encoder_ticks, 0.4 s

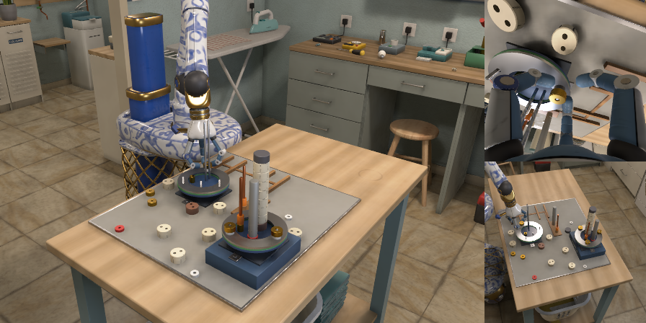R joints 24 11 -20 133 16 26 -132, 339 -243 888, 19 -11 -98, 26 96 -5, 35, tips 0 -25 132, 22 13 133, -21 16 133. Torso joints 485. Base. Camera 1190 -1189 1538, -54 72 -45, 80 60 1
2324,2168,1818,3564,2226,2339,543,35,0,-25,132,22,13,133,-21,16,133,485,0,0,2048

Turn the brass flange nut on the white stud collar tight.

2296,2191,1824,3532,2217,2345,588,36,0,-25,133,22,13,133,-22,13,133,485,0,0,2048
